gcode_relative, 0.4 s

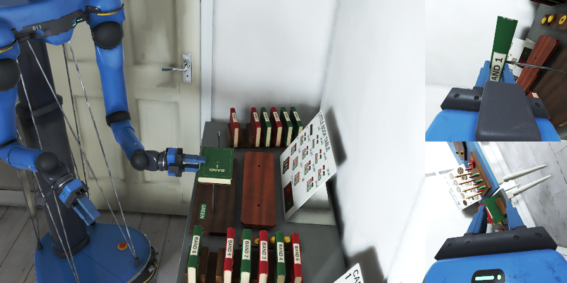R 431 -227 219, 82 0 -58, -58 0 -82, 42. L 558 173 247, 85 53 0, 0 1 -100, 28. Base. Camera 1325 -826 1209, -48 67 -57, 80 60 2

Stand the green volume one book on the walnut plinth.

T2 G91 G1 X-5.0 Y-4.9 Z-2.2 A-0.6 B-0.7 C0.0 S0.1
